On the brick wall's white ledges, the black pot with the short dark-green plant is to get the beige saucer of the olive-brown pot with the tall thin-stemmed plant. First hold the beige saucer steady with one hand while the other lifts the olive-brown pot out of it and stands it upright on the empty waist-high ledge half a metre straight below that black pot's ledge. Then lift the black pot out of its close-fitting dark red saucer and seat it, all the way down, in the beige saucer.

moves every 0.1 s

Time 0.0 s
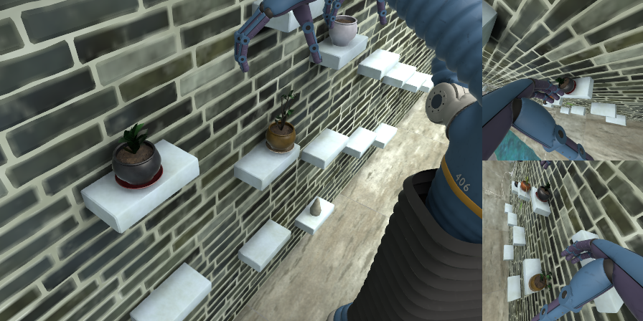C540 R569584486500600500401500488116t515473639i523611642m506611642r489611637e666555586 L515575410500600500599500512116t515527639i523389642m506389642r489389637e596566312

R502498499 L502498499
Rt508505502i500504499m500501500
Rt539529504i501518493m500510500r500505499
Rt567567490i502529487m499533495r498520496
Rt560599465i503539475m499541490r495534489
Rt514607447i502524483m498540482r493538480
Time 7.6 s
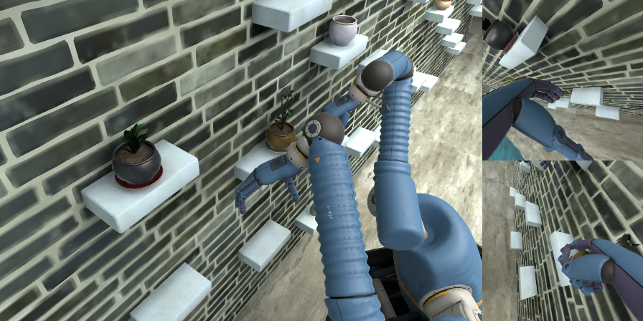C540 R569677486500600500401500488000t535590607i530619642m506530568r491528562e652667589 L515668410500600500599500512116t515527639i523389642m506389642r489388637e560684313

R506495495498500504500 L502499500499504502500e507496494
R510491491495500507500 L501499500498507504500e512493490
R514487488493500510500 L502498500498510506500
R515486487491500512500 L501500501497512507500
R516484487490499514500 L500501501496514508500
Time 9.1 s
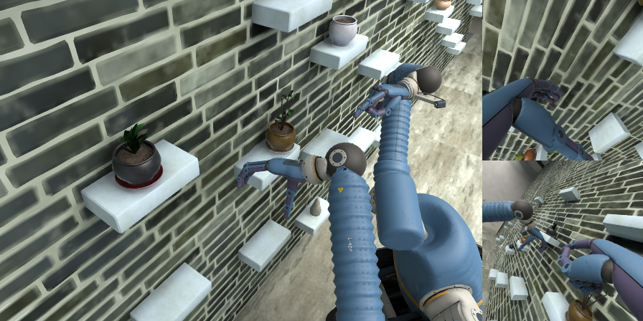C540 R589652471443569456430431483000t535590607i530619642m506530568r491528562e663690604 L512669413457590494576533444116t515527639i523389642m506389642r489388637e561695300

R516483489499492517500 L501500500496516509500
R515483488500492517500 L500501500496516509500
R514484487500492517500 L500500500496515509500
R513485486501492518500 L500500500496515508500
R512486485501492518500 L500499500496515509500
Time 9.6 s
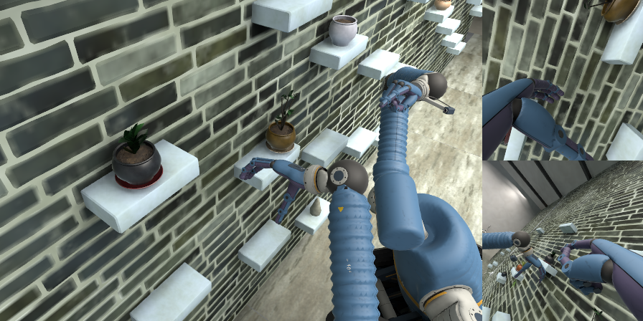C540 R595643466432551447454414476000t535590607i530619642m506530568r491528562e662694607 L511669414443582501554538425116t515527639i523389642m506389642r489388637e559704295

R511487483502493518500 L500501500496515509500
R509489481503494518500 L500501500496515509500e498518492
R507490480504495518500 L500500499496516509500
R505492480505495518500 L500499499496516509500
R502494479505495517500 L499500500495515509500
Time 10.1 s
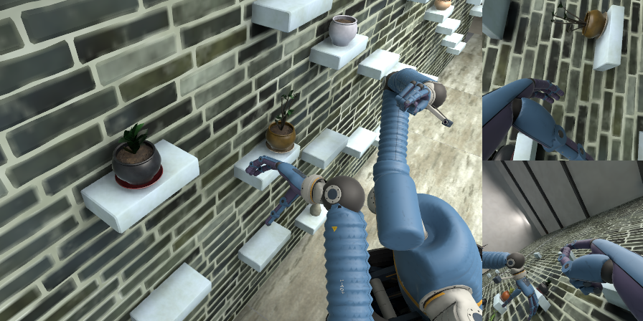C540 R599636455424528441491406467000t535590607i530619642m506530568r491528562e662691605 L510669415431571513520537409116t515527639i523389642m506389642r489388637e558713291

R500497480506496517500 L499501500495515509500
R497499481507497517500 L499500499496515509500
R494503482508498517500 L499500499496516508500
R490507486510499517500 L499500499496516508500
R487510493511499516500 L499500500496515509500
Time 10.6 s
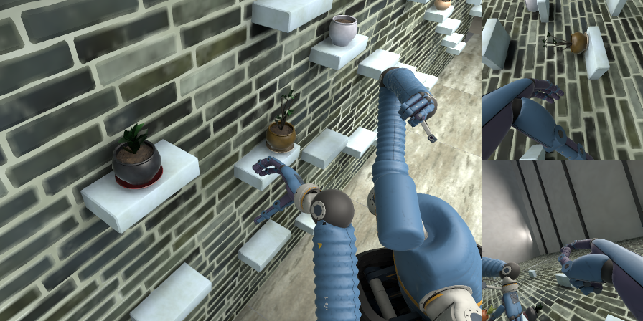C540 R597636447421514441518412456000t535590607i530619642m506530568r491528562e655686603 L509669416427563526492530405116t515527639i523389642m506389642r489388637e554723291

R484514501512498514500 L499500500496515509500
R482518507514498512500 L499500500495515509500
R481520512515498511500 L498500500495515509500e492516505
R482522515516497510500 L499499499496515509500
R483523518515498508500 L499499499497513508500
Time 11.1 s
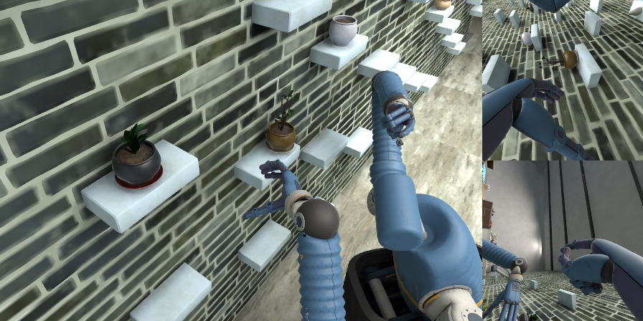C540 R586647450420509440541435436000t535590607i530619642m506530568r491528562e651694608 L508669417427552544459517410116t515527639i523389642m506389642r489388637e550731293

R484522519514499507500 L499499499497512506500
R484522523513500506500 L500499499497510506500
R483523529513503505500 L499500499497509505500
R485521529511504503500 L499499500497508504500
R493511517507503501500
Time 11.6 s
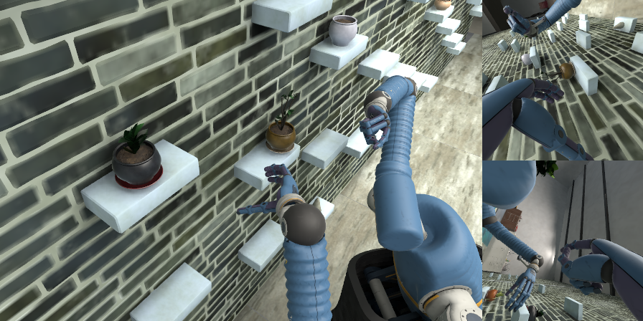C540 R577659464419512443546455423000t535590607i530619642m506530568r491528562e673700606 L507669418431547554442507419116t515527639i523389642m506389642r489388637e546736298

R498502505503502500500 L500499499500501501500
hold
L501499498
hold
hold
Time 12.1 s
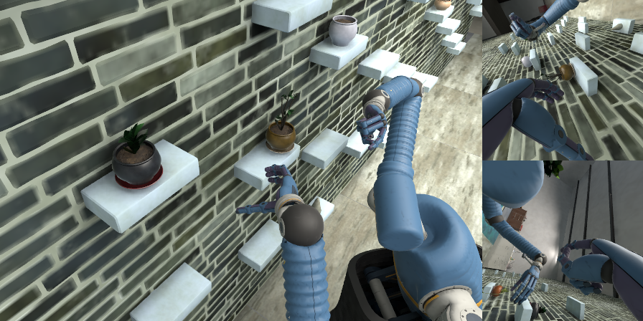C540 R576660465418514445545457422000t535590607i530619642m506530568r491528562e677699605 L507669418431547555441507420116t515527639i523389642m506389642r489388637e546737298

L502498499
R502498498 L502497498
R503497498
L502498498
hold
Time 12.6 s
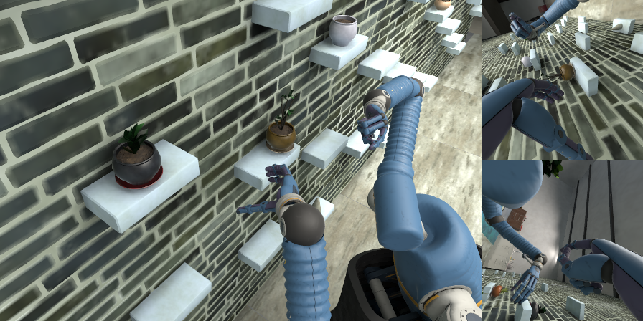C540 R576660465418514445545457422000t535590607i530619642m506530568r491528562e678699604 L507669418431547555441507420116t515527639i523389642m506389642r489388637e546737298

hold
R501499499
R499502505501501501500 L504498503
R493509519505503502500 L510499511
R489515532508506502500 L516501521e497495506
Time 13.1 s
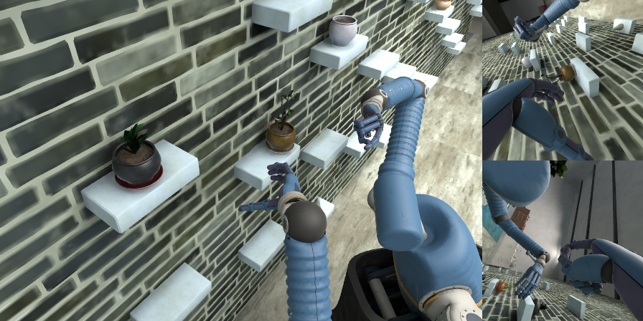C540 R574662469416514447544460420000t535590607i530619642m506530568r491528562e681700604 L508669420431547555441507420116t515527639i523389642m506389642r489388637e545736299

R487518541509508503500 L521502528e496492509
R486519545509509503500 L525502533e494492512
R485520546509510502500 L528503537e492491516
R486521546509511502500 L528504539e492488518
R486521546508511502500 L529504540
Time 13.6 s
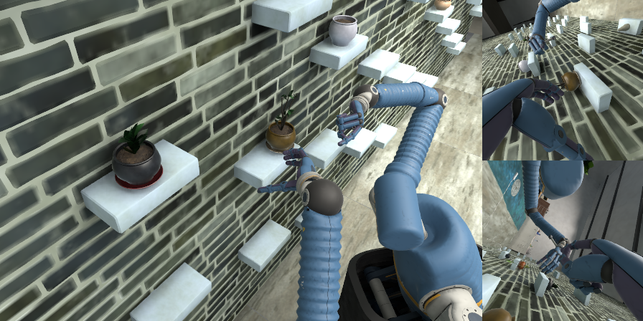C540 R565674495408516464532477408000t535590607i530619642m506530568r491528562e701707597 L522672440431547555441507419116t515527639i523389642m506389642r489388637e543730305

R486521547508511502500e522512491 L530504541
R486521547508512502500e517513494 L529504541
R486521545508512503500e513514497 L528503542
R487520542507511503500e512510495 L527503542
R488519537507510502500e512504493 L526504542
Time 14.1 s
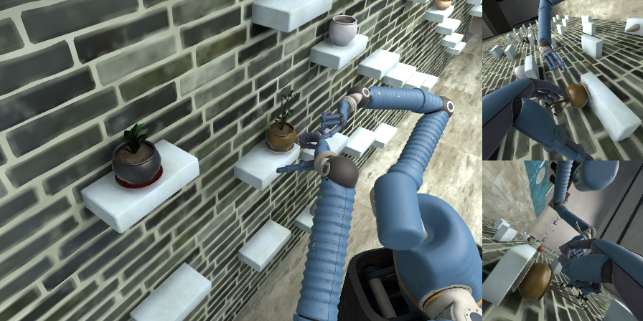C540 R556686520402514484515489402000t535590607i530619642m506530568r491528562e710715595 L536674463431547554441507419116t515527639i523389642m506389642r489388637e539719318

R489517531506509502500e511499491 L524505542
R491513524505508502500e508497493 L522504542
R493510518504506501500 L519505540
R496505511503504501500 L516504536
R499502505 L512504530
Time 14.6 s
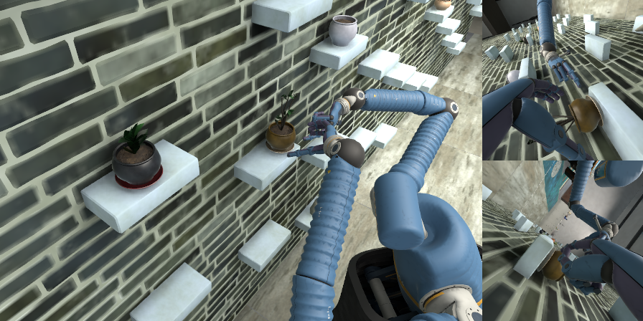C540 R552692531401512495505497400000t535590607i530619642m506530568r491528562e714716592 L545678484431547555441507419116t515527639i523389642m506389642r489388637e535710335

R501499500 L509502523
L507501517
L505500511
L503500505
hold
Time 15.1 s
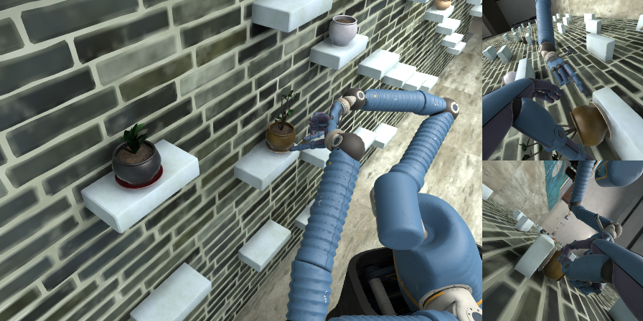C540 R552692531401512495505497400000t535590607i530619642m506530568r491528562e714715591 L547679492431547555441507420116t515527639i523389642m506389642r489388637e534708342

hold
hold
R495497498 L493503506
R490497498 L484509514
R485497498 L476515521e493512514
R485496498 L474517524
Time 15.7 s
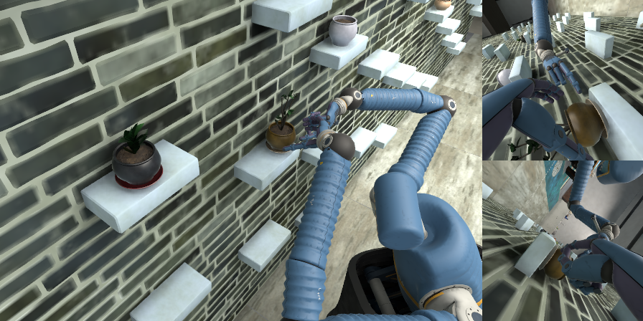C540 R549692531401512495505497400000t535590607i530619642m506530568r491528562e710713593 L542682496431547555441507420116t515527639i523389642m506389642r489388637e532711346

R487497497 L475515522
R490499496 L478513520
R494501497 L484510515
R497501498 L488507510
L495502505
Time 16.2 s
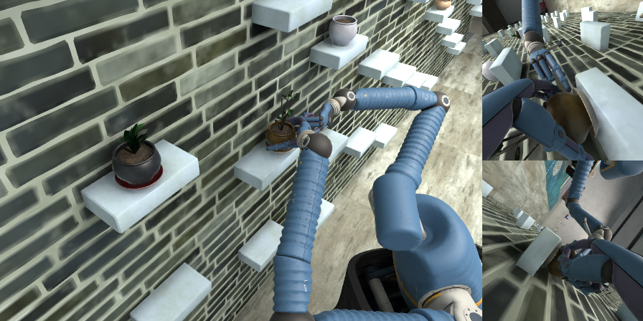C540 R543692530401512495505497400000t535590607i530619642m506530568r491528562e705710596 L529690507431547555441507420116t515527639i523389642m506389642r489388637e529717352

R500499499
Ri499499500
hold
hold
R501498499i500498501
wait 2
R501499499i499499501
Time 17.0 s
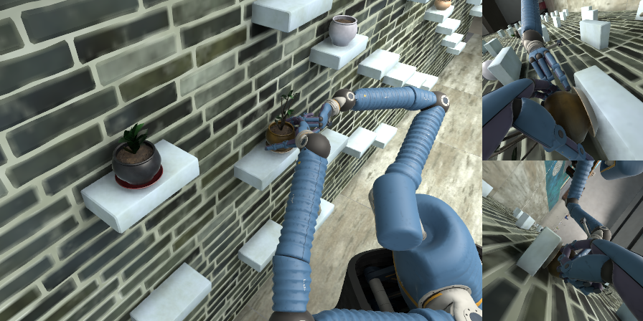C540 R542693529401512495505497400000t535590607i530618642m506530568r491528562e705710596 L529690507431547555441507420116t515527639i523389642m506389642r489388637e529717353

hold
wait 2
Lt500497501i500504500m500503500r500503500
R501499499i500500499 Lt500496502i500505500m500505500r500505500
Li500505500m500505500r500505500
L501499499t500495501i500505500m500505500r500505500
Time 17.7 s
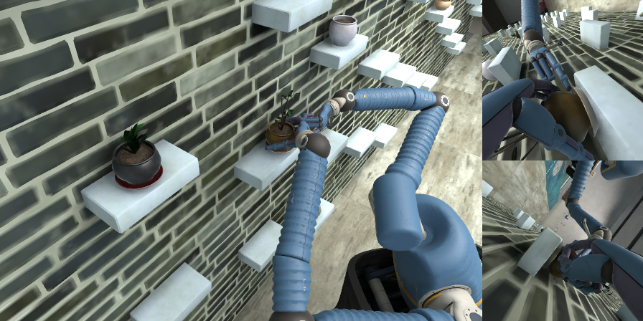C540 R542693529401512495505497400000t535590607i529618642m506530568r491528562e705710596 L529690507431547555441507420113t515523640i523395642m506394642r490394637e529717353

Lt500495501i500505500m500505500r500505500
R501499499 Lt500494500i500505500m500505500r500505500
Lt500494500i500505500m500505500r500505500
Ri500500501 Lt500495500i500505500m501500500r500505500
Lt499496503i500500501m500499500r500505500
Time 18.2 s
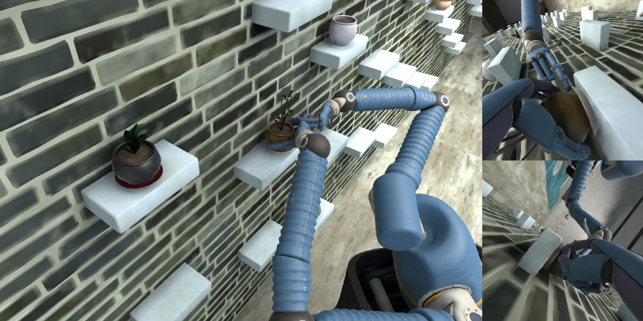C540 R542693530401512495505497400000t535590607i529619642m506530568r491528562e705710596 L529691507431547555441507420098t515513641i523402642m506399642r490402637e529717353

R501499499 Lt500494500i500499500r500505500
Ri501500500 Lt500494500i500499500r500505500
Lt500484504i499510500m500505500r500502500
Lt500472502i499518500m500510500r500504500
Ri502500499 Lt502458499i499524499m500513499r500506500
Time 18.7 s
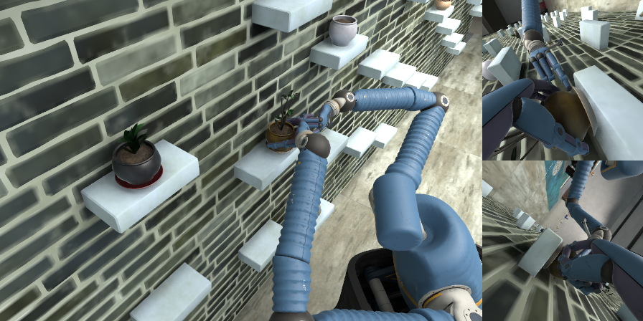C540 R542694529401512495505496400000t535590607i529618642m506530568r491528562e705711596 L529691507431547555441507420093t515507644i523401642m506399642r489404637e529717353

R501499499
Lt502463499i498525499m500514499r500508500
hold
hold
Ri503499501 L501495499
L501492499
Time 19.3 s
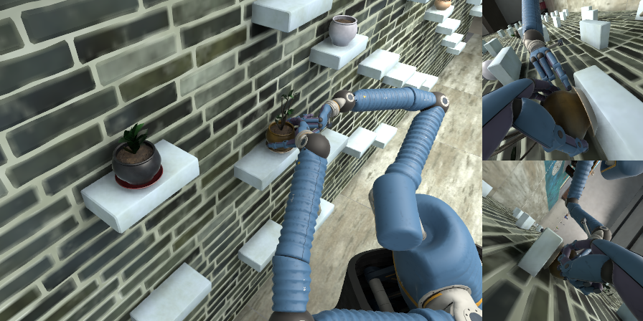C540 R542694530401512495505496400000t535590607i529618642m506530568r491528562e705711596 L529690507431547555441507420091t516506643i523401642m506399642r489404637e529717353

L502485499
L502480498
L502478498
Ri503500500 L501481499
L501488499
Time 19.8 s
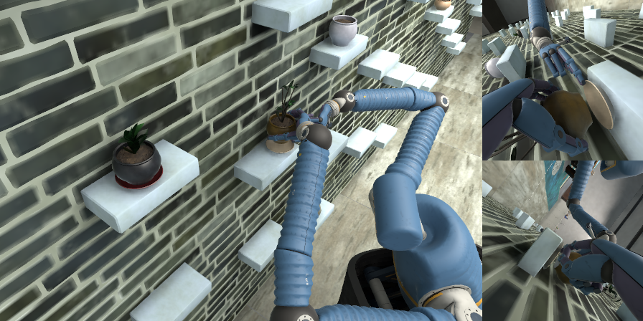C540 R542694529401512495505496400000t535590607i529618642m506530568r491528562e705711596 L529683507431547555441507420091t516506643i523401642m506399642r489404637e530713354

Lt500464499r501508500
hold
hold
L502497499
R501498499i504500499
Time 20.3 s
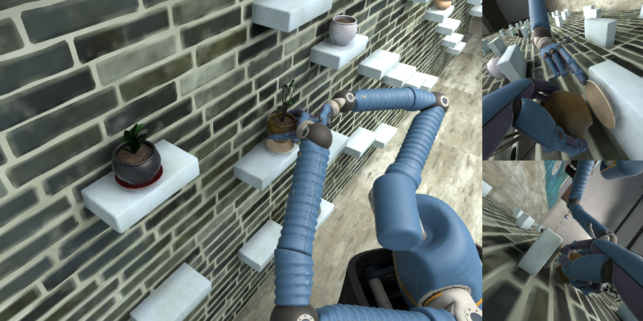C540 R542694530401512495505496400000t535590607i529618642m506530568r491528562e705711596 L529682507431547555441507420091t516506643i523401642m506399642r490404637e530713355

L501497498
R502495499 L498497488
R504491499 L494496476e500507482
R512489503i502499500 L490495463e502508471
R522488509i498500500 L488494456
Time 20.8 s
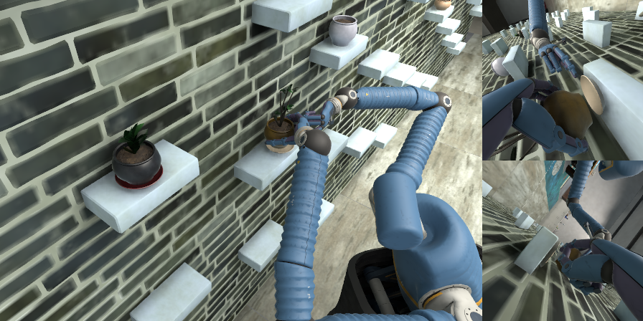C540 R545691531401512495505497400000t535590607i533618641m506530568r491528562e707710595 L526681496431547555441507420091t516506643i523401642m506399642r490404637e531714347

R532488514i497500501e525522491 L486496450t499464499m500513500
R536486518e522534497 L485495447
R535487519e515541503 L483497446
R530490517e508540506 L481500447
R523494512e502533507 L478506448
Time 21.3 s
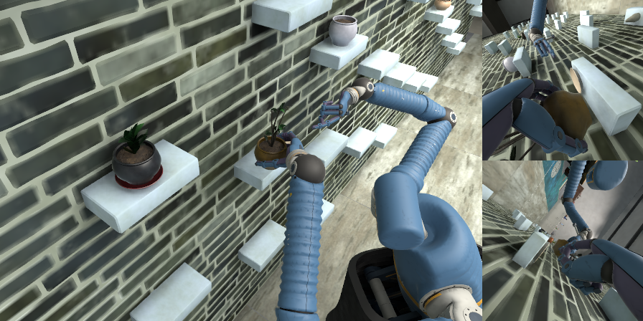C540 R562686540401512495505497400000t535590607i530618642m506530568r491528562e717728593 L517681469431546555441507420091t515506643i523402642m506399642r490404637e534725325

R517494508e498525507 L477508448
R510495504e497513505 L476514451
L475519454
L474523457
L473527459
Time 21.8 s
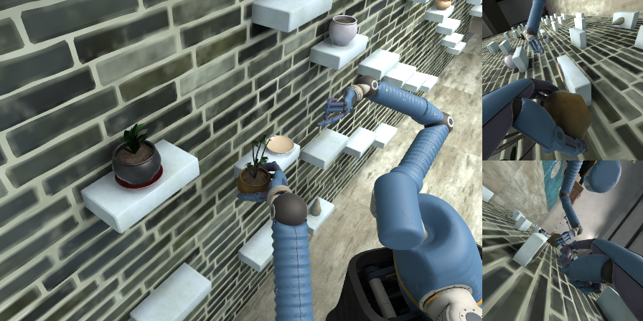C540 R565685542401512495505497400000t535590607i530618642m506530568r491528562e717735595 L503692444431547555441507420091t515506643i523402642m506399642r490404637e539742308

L472529462
L472530463e512534477
L473530464e514532477
L472530463
L472530463
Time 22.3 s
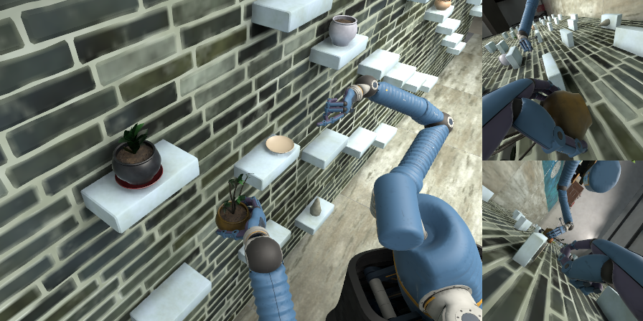C540 R565684542401512495505497400000t535590607i530618642m506530568r491528562e717735595 L488708425431546555441507420091t515506643i523402642m506399642r490404637e546759295

L472532463
L472531463t502464500
L471530465e514525487
L469531467e512522490
L467532471e509522494
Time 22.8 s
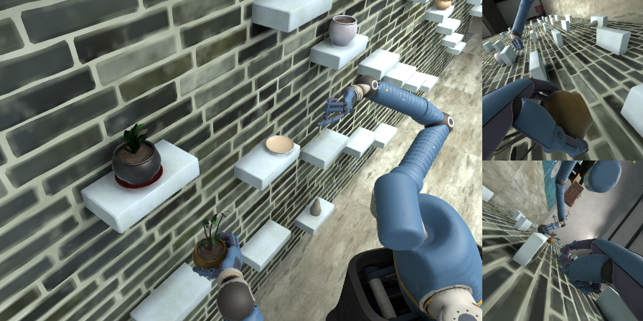C540 R565684542401512495505497400000t535590607i530618642m506530568r491528562e717735595 L474724408431547555441507420091t516506643i523402642m506399642r490404637e554774288

L464534475e505522499
L462533479
L463531484
L465528489
L469524493
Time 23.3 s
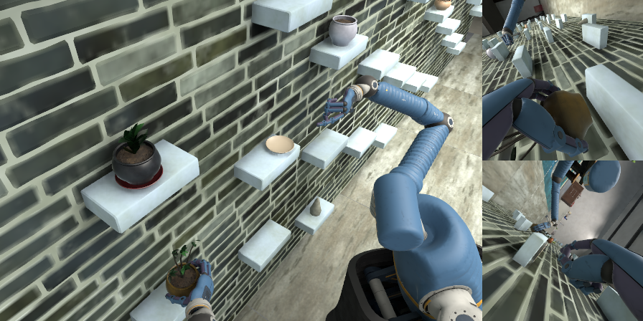C540 R565685542401512495505497400000t535590607i530618642m506530568r491528562e717735595 L453744398431547555441507420091t516507643i523402642m506399642r490405637e554785291

L474520496e495507510
L481514497
L487509498
L493504499
L498500500
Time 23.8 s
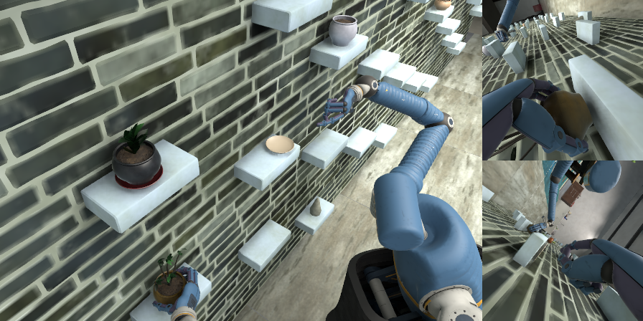C540 R565685542401512495505497400000t535590607i530618642m506530568r491528562e717735595 L445751397431547555441507420091t516507643i523402642m506399642r490405637e552787294

hold
hold
hold
L501498499t500464500m501513500
L500500500
L500502501
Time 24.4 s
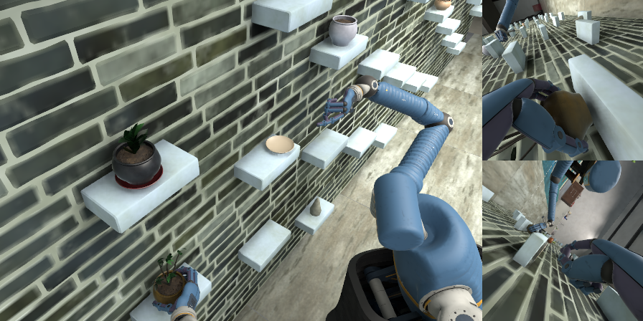C540 R565685542401512495505497400000t535590607i530618642m506530568r491528562e717735595 L444751397431547555441507420091t516507643i523402642m506400642r490405637e552787295

L499503501
L499503500
L500503500
L501503499
L501503499
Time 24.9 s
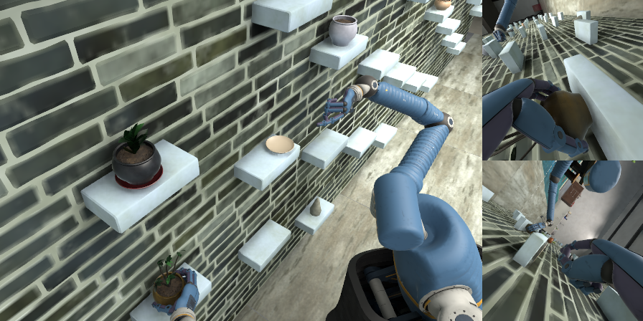C540 R565685542401512495505497400000t535590607i530618642m506530568r491528562e717735595 L444754398431547555441507420091t516507643i523402642m506400642r490405637e552789295

L501503499
L501497499
hold
hold
hold
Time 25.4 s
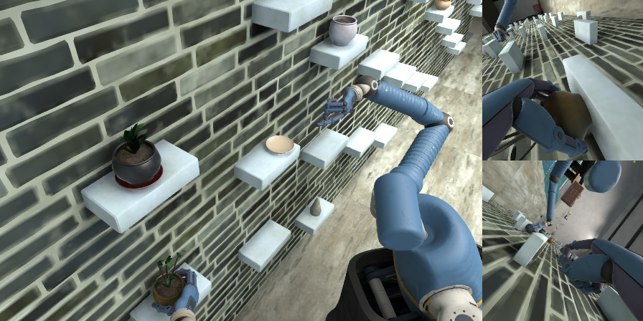C540 R565685542401512495505497400000t535590607i530618642m506530568r491528562e717735595 L444755398431547555441507420091t515507643i523402642m506400642r490405637e552790295

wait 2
L501498500t501468501i498522500m500511500r500506500
Lt500485501i499510500m500505500r500503500
Lt500499500i500499500m500499500r500499500
Lt500500501
Lt500500501i500499500m500499500r500499500
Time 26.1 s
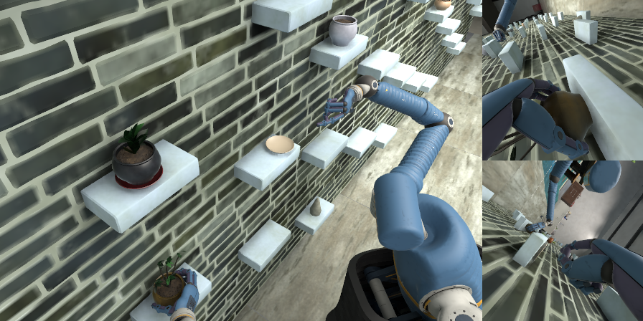C540 R565685542401512495505497400000t535590607i530618642m506530568r491528562e717735595 L444755398431547555441507420094t515509642i524401642m506398642r490404637e552790295

Lt499499501m500499500r500499500
Lt500499501i500498500m500498500r500498500
Lt500504500i500493500m500495500r500494500
Lt500510498i499491500m500494500r500489500
Lt500512496i499494500m500496500
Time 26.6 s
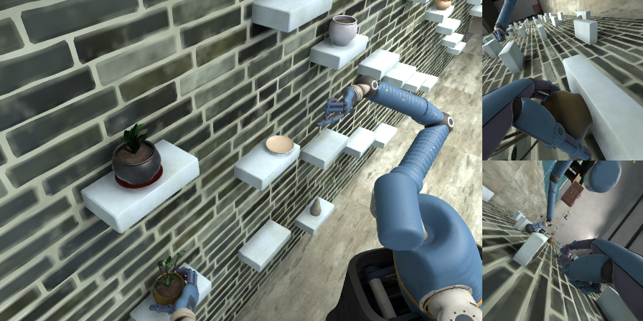C540 R565685542401512495505497400000t535590607i530618642m506530568r491528562e717735595 L444755398431547555441507420109t515517642i523393642m506393642r489396638e552789295

Lt501510496i500499500m500499500
L501498499t501505498i500501500
Lt500500501
hold
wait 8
L509494493t500501500i500499500m500499500r500499500
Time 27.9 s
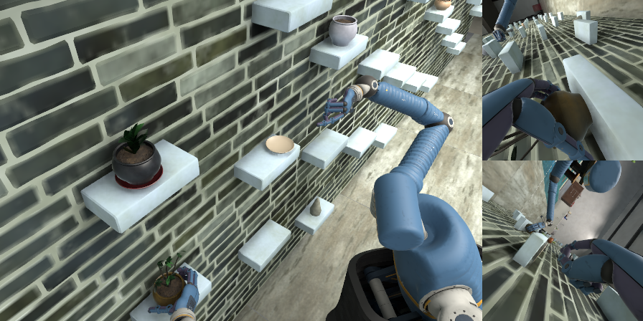C540 R565685542401512495505497400000t535590607i530618642m506530568r491528562e717735595 L444754398431547555441507420116t515524640i523392642m506392642r489391637e552789295

L518489486t500503499i500497500m500497500r500497500
L526484478
L532481475
L536477472e522494472
L536473471e522490472
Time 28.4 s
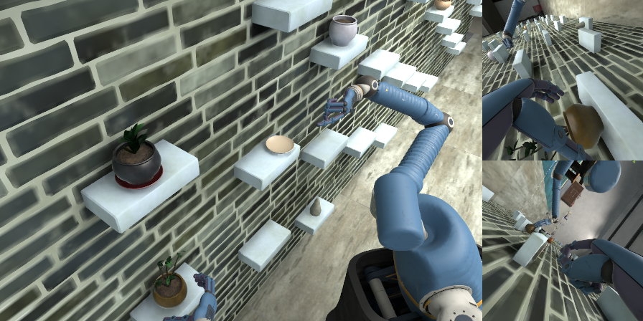C540 R565685542401512495505497400000t535590607i530618642m506530568r491528562e717735595 L459746386430547555441507419116t515527639i523389642m506389642r489389638e561788284

L533466473
L527460477
L519453484500501501500e502480492
L511448490501500503500e495477499
L504445495502500503500e489475505
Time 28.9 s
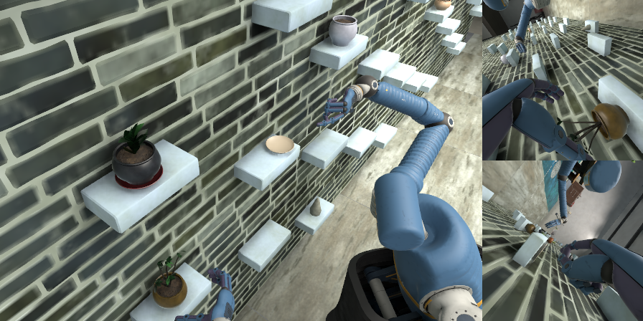C540 R565685542401512495505497400000t535590607i530618642m506530568r491528562e717735595 L469723377429544555441506419116t515527639i523389642m506389642r489389637e565778277

L501445497502500502500e485474509
L499446498502500502500e484471510
L499445498501500503500e485472511
L500444499501500503500e485469512
L500444499502500502500e486469513
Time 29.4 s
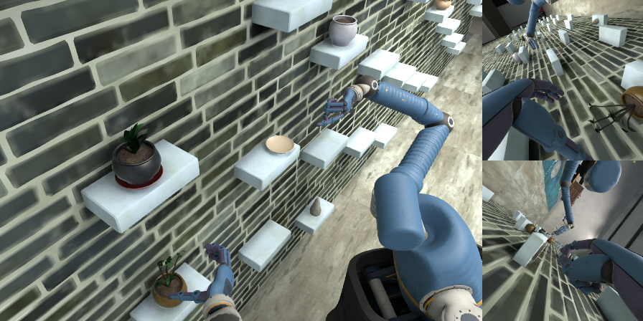C540 R565685542401512495505497400000t535590607i530618642m506530568r491528562e717735595 L469695377428541556440506420116t515527639i523389642m506389642r489389637e557762282

L500445498502500502500e487468513
L500444498502500503500e487468515
L499445498501500503500e488467516
L499445499501500503500e490465516
L500445498502499503500e491465516
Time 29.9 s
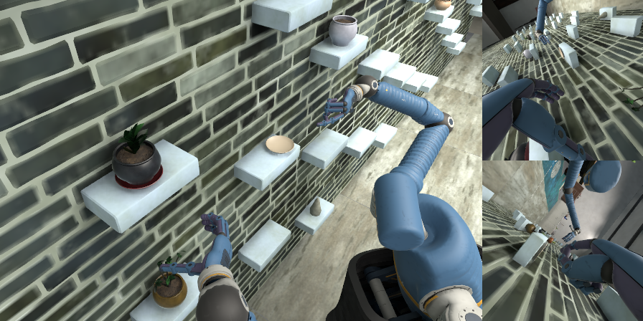C540 R565685542401512495505497400000t535590607i530618642m506530568r491528562e717735595 L467666376427536558439505421116t515527639i523389642m506389642r489389637e551744290

L500445498e492465518
L500445498502499502500e493463519
L500444499501500503500e496462519
Re498500501 L499445498502500504500e496461520
L497447499502500503500e497463523
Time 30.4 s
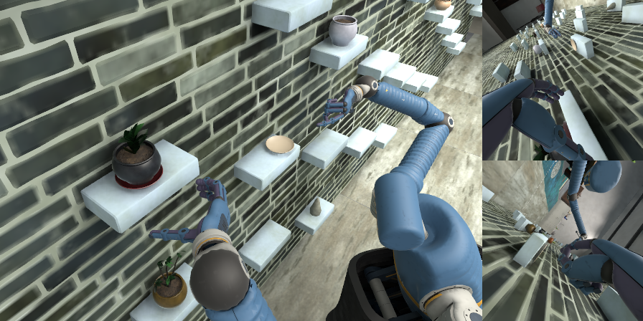C540 R565685542401512495505497400000t535590607i530618642m506530568r491528562e717735595 L466638376426532559439505421116t515527639i523389642m506389642r489389637e548723300

L497447502502499503500e498460525
L495452504e499460527
L492460506e500463527
L492467507
L492477506
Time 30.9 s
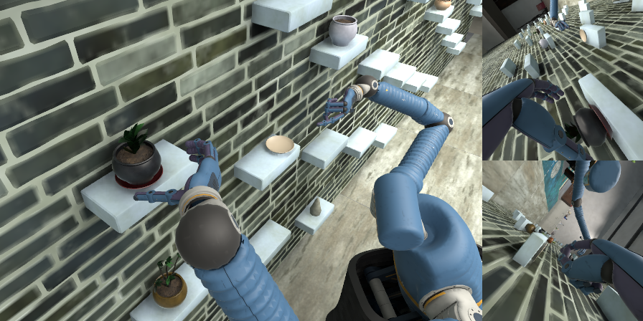C540 R565685542401512495505497400000t535590607i530618642m506530568r491528562e717735595 L462617379425530559439505421116t515527639i523389642m506389642r489389637e548702313

L493484504
L497490502
L501495500
hold
hold
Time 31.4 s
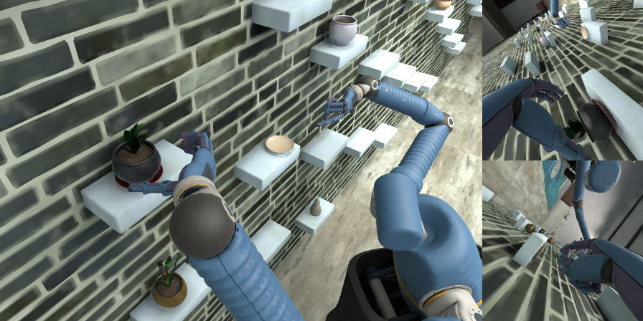C540 R565685542401512495505497400000t535590607i530618642m506530568r491528562e717735595 L460615380425529559440505420116t515527639i523389642m506389642r489389637e548698318

hold
L493504506
L484510513
L475516520
L473517523
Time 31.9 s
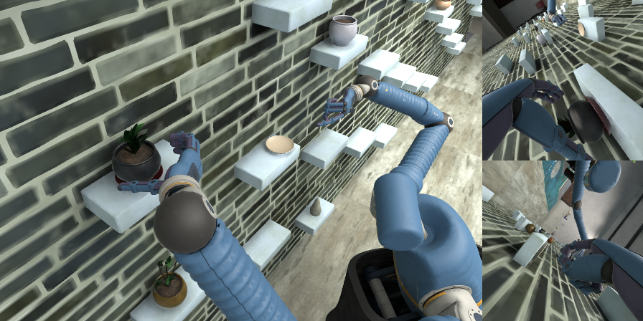C540 R565685542401512495505497400000t535590607i530618642m506530568r491528562e717735595 L452620387425530559440505420116t515527639i523389642m506389642r489389637e545699322

L475516522
L478514519e491505516
L483511514e494502511
L488507509e495501510
L494504504
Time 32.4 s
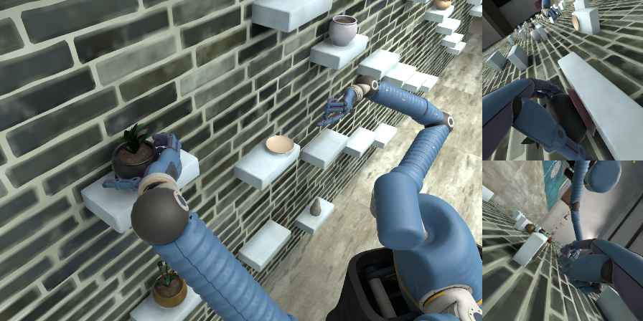C540 R565685542401512495505497400000t535590607i530618642m506530568r491528562e717735595 L442627395425529559440505420116t515527639i523389642m506389642r489389637e541701329

hold
hold
hold
hold
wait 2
L502498498
